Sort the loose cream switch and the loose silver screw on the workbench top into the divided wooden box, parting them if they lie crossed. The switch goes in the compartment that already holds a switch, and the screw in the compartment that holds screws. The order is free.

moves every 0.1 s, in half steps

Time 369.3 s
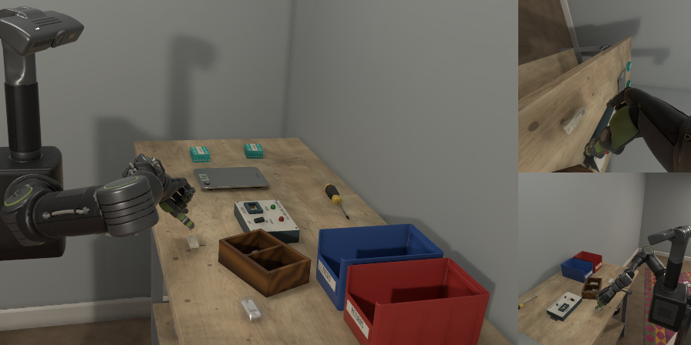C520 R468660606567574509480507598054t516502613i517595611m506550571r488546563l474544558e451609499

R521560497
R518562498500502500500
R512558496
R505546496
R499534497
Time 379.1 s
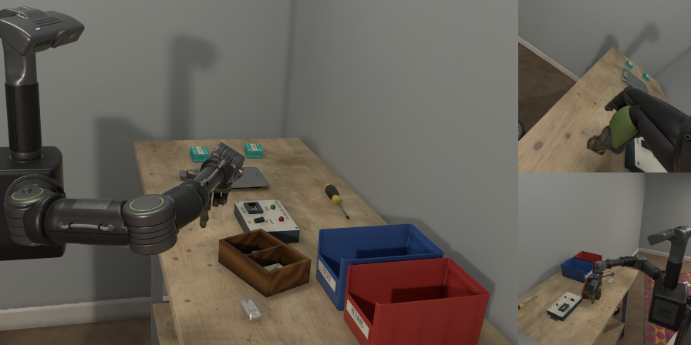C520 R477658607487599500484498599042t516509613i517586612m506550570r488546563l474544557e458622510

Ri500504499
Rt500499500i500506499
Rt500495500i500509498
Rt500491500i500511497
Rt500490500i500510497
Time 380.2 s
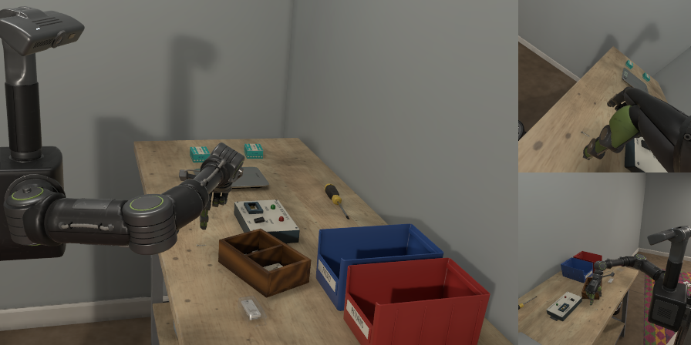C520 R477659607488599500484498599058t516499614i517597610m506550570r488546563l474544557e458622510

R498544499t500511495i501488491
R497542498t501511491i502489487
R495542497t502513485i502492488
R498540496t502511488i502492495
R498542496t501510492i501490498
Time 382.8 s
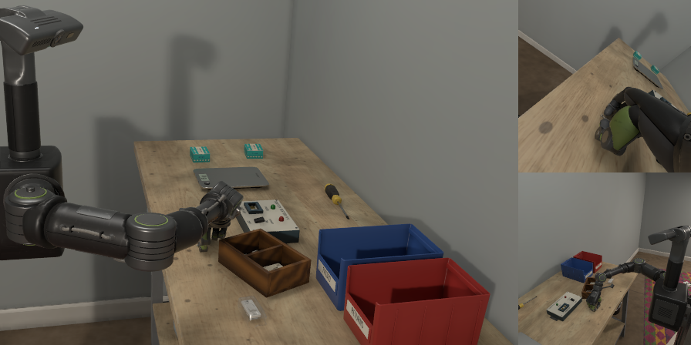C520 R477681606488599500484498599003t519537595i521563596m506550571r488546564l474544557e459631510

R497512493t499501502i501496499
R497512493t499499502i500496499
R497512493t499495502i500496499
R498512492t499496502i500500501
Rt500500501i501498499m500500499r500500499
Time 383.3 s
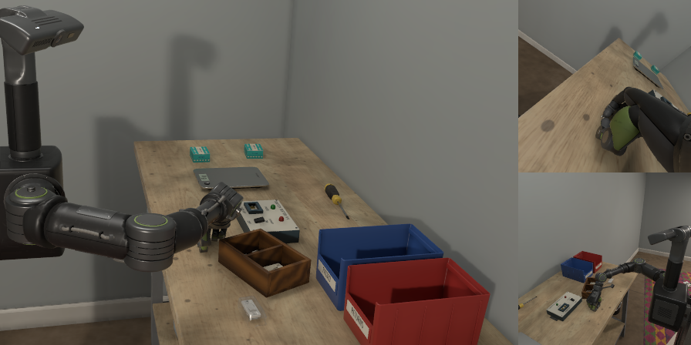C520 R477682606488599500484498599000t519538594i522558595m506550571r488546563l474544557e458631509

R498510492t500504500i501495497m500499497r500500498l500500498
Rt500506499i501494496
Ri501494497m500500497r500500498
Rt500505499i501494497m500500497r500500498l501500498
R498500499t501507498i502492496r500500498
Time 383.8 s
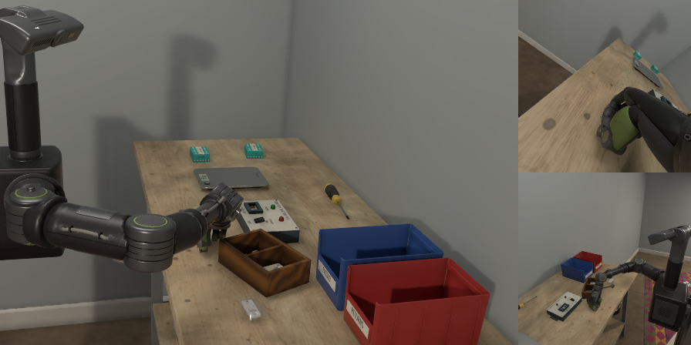C520 R477682605488599500484498599000t519540593i522557595m507549566r488546560l475544555e458631509

R498498496t502513494i502488492m500500497r500500498l500500498
R498494496t503514492i503487490r500500498l500500498
R497488493t502512494i503488491m500500497r500500498
R496480495t501507497i502491493r500500498l500500498
R498466496t501505498i502492494m500500498r500500498
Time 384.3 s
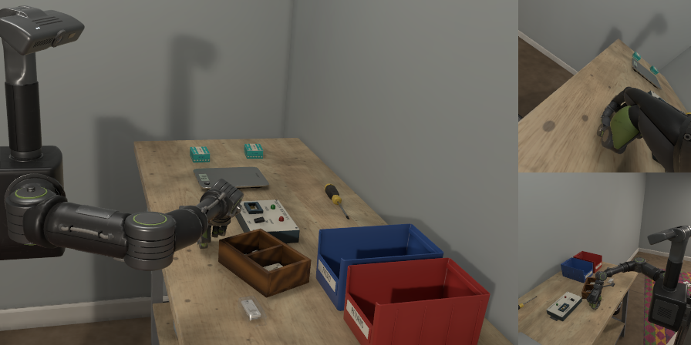C520 R477679605488599500484498599000t519541595i522557596m507549563r488546558l475544552e458629508

R497450498r500500498
R499430497m500501499l500501499
R502420494499504497500e503474514
R517432485494522491500
R533456474486540484500
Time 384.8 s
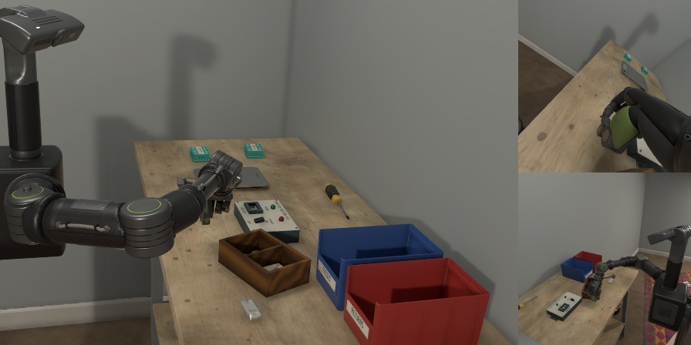C520 R480662603491600497494502600000t519541595i522557596m507550562r488546556l475545551e457622507

R545480467483550479500t501507496i502491493r500501499l500501500
R545496467483554479500t501509495i502489492
R544504469483554479500t502511494i503488491e496470509
R543502471482554476500t502513492i503487489e500472519
R543502471482554476500t502514491i503486488
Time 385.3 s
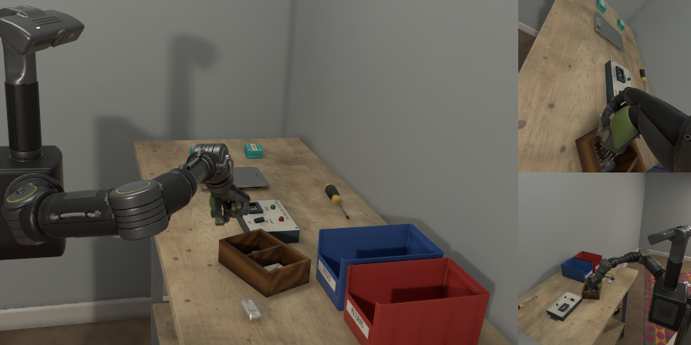C520 R491661596505599484537514592000t519542595i522557596m507550562r488547555l474546551e454613504

R544502469481556478500t503515490i504485487
R544504469481556478500
R546504470481554478500
R543504471484548480500e510488554
R536504473486542481500e511496553
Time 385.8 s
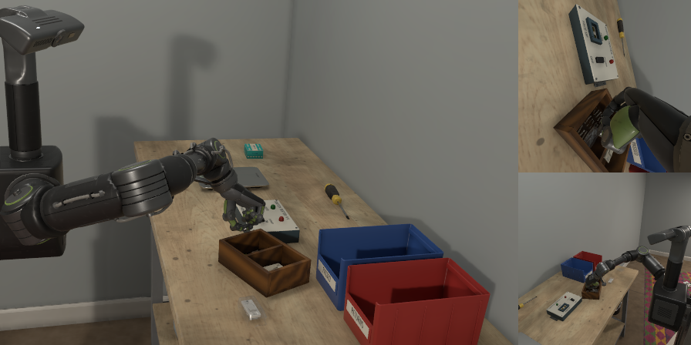C520 R505661588510592463580515558000t519542595i522557596m507550562r488547555l474546551e454605512

R529504478488534485500t503513492i504486488m500500499r499501499
R520502484492524490500t503514491i504485487
R508502491496512495500t502510494i503488490
Rt501506497i502491493
Rt501505498i502492494
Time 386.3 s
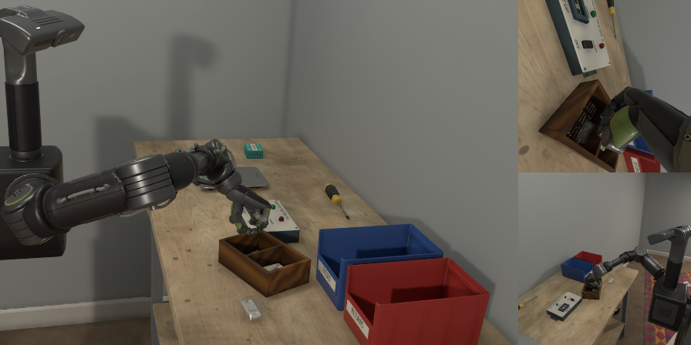C520 R508661585510589456589512545000t519542595i522557596m507550561r487548555l474546551e455604517

R498500496500500500500
hold
R498512496
R498532496
R498548496500502500500
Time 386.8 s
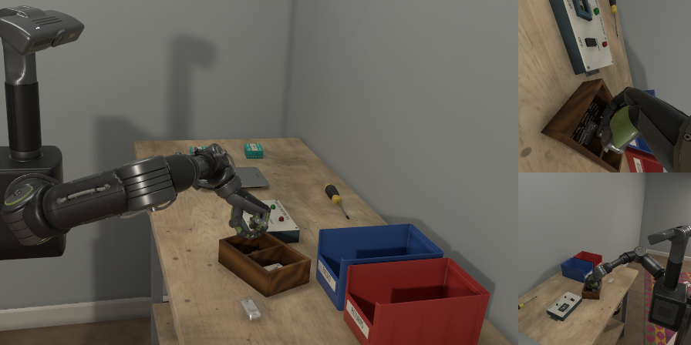C520 R508665585510589456589512544000t519541595i522557596m507550561r487548555l474546551e455605517

R498556496
R498554496
R498544496e512526518
R498528496t500503499i501496497
R498514496t499500500i500499500
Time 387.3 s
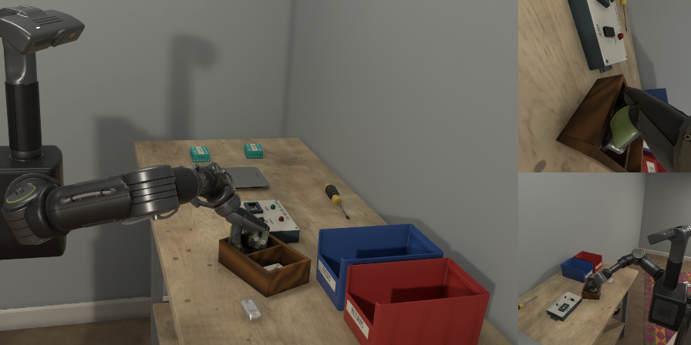C520 R508676585509589456589512544000t519541595i522557596m507550561r487548555l474546551e457609518

R498504496t500499500i500501500
Rt500498500i500502500
Rt501497500i500503500
Rt500496501i499505501m500500502r500500501l500500501
Rt500497501i499505500m500500505r500500503l500499503
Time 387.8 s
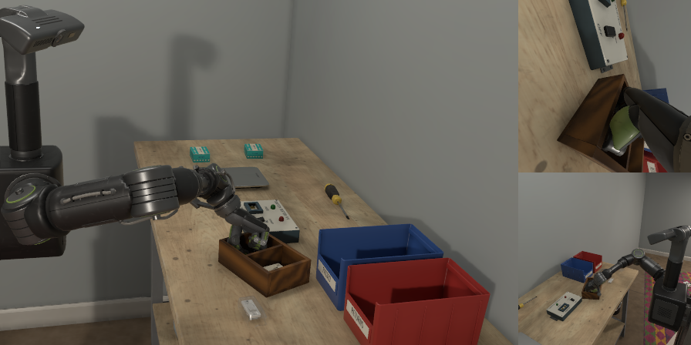C520 R508676585509589456589512544002t519538595i522561597m507550562r487548555l474546551e457609519

Rt499499502m500501506r500498506l500498504
Rt500501502m500500505r500499503l500499503
Rt500501501m500500505r500499505
Rl500500501
Rm500500503r500499503l500500501
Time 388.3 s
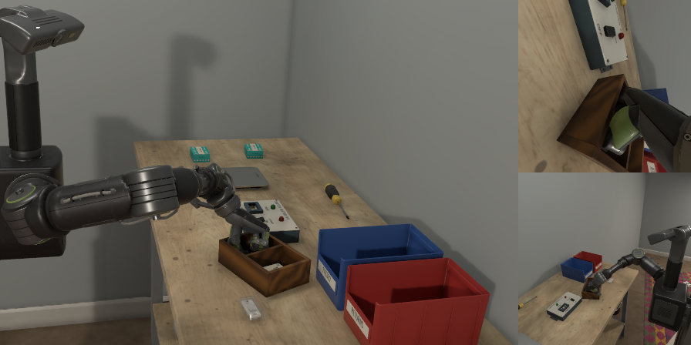C520 R508676585509589456589512544003t519538597i521564597m507550570r488546562l474544555e457609518

Ri500499500r500500502l500499503
R498498496
R498482496l500500502
R498462496
R498440496
R497428498
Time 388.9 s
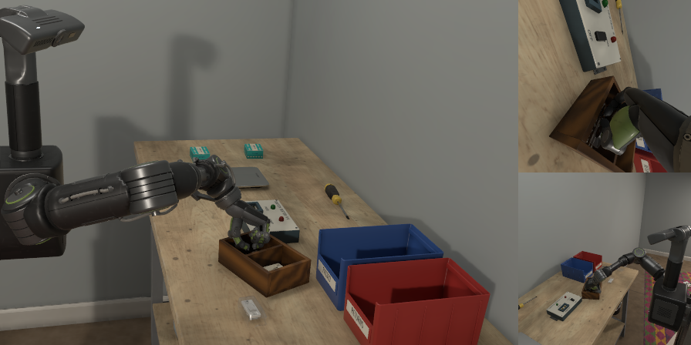C520 R508669585509589456589512544002t519538597i521563597m507550571r488546564l474544558e456606518

R496420495e493482510
R492418495
R480422487
R466424478t500497500i500503500
R457434475t500492501i499508501
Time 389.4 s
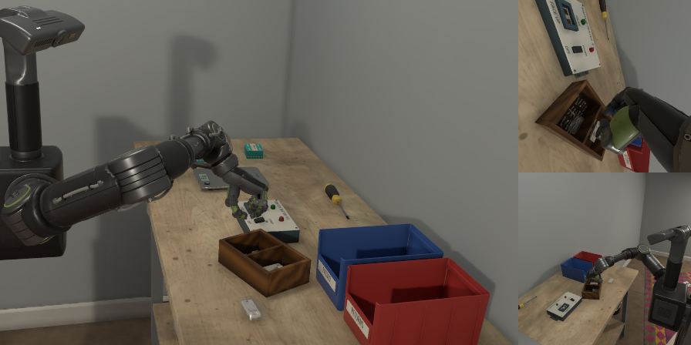C520 R505648583509590456589512544003t519538597i521563597m507550571r488546564l474544558e452599514

R457446475t499487501i498513501e489486491
R465460480t500484501i498516500
R475472484t499483506i497517506
R485486490t498483512i497516512
Rt498481514i498514512
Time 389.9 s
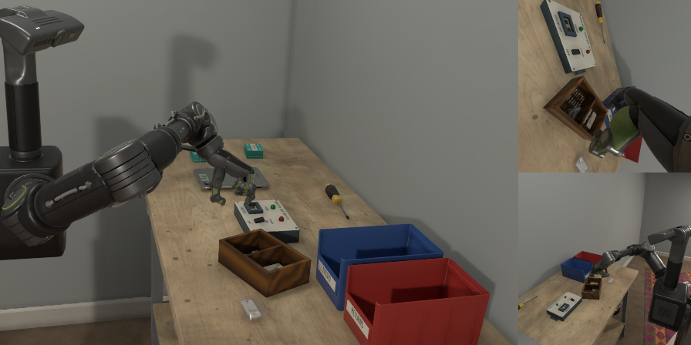C520 R497638579510589456589512544036t517516604i517587605m507550571r488546564l474544558e448596509

Rt499482509i500511505
Ri501507501
Ri500504499
hold
hold
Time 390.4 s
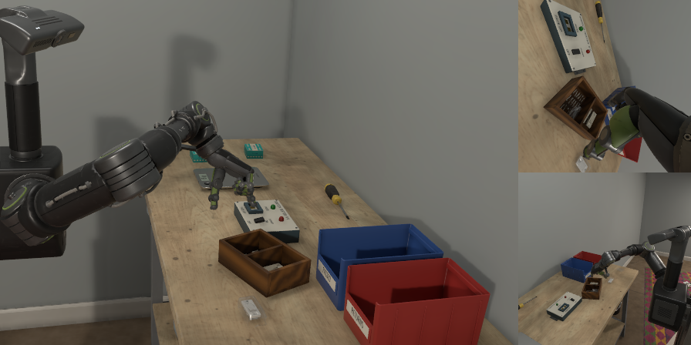C520 R497638579509589456589512544060t516498613i517598610m507550571r488546564l474544558e448596509

hold
hold
hold
hold
hold
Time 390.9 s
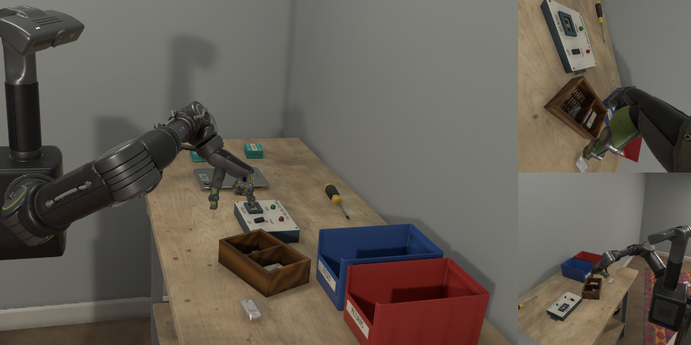C520 R497638579509589456589512544060t516498613i517598610m507550571r488546564l474544558e448596509

done
